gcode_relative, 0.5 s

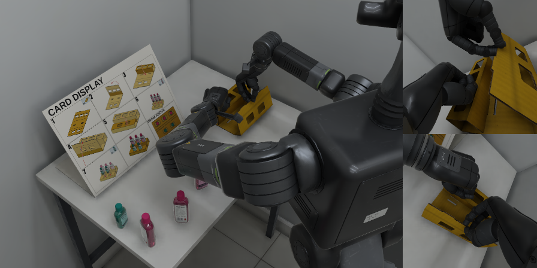R 568 -67 92, -32 -17 -93, 82 44 -36, 0, tips 14 41 122, 23 53 124, 3 53 124, -10 43 56, -22 42 51. L 629 9 37, 38 -32 -87, -69 53 -50, 0, tips 34 -68 97, 21 -43 63, 6 -41 64, -10 -37 58, -22 -37 55. Base. Camera -409 528 1074, 65 -27 -71, -39 -92 0

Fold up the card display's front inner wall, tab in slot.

T1 G91 G1 X-36.3 Y-20.5 Z-11.6 A-0.9 B1.9 C0.1 S0.0
T2 G91 G1 X0.1 Y0.3 Z0.0
T2 M100 (thumb) -1.2 -0.1 0.4
